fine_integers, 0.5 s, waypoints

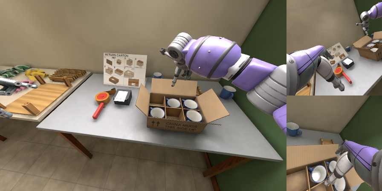R 645 -134 1044, -1 2 -100, 69 -72 -2, 67, tips 15 -9 124, 15 102 125, 6 43 74, -10 40 66. L 339 444 1122, 35 -28 -89, -87 24 -42, 66, tips 15 9 124, 15 -100 126, 6 -43 74, -10 -40 66. Base. Head 7 41. Camera 163 11 1339, 75 10 -66, 13 -99 0
64452,-13391,104402,-28941,-11635,46,6668,1512,-884,12378,1532,10235,12483,639,4334,7424,-992,4011,6598,33878,44429,112220,-17371,23750,-6753,6578,1531,924,12391,1488,-9961,12560,632,-4347,7416,-980,-4027,6573,0,0,0,1307,7198

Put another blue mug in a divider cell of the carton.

64482,-13413,104387,-28941,-11633,44,6707,1519,-970,12429,1442,10166,12476,641,4309,7422,-992,4010,6608,33904,44421,112214,-17340,23759,-6659,6518,1531,884,12413,1485,-10211,12487,634,-4343,7369,-982,-4042,6542,6835,-1933,16,1311,7199
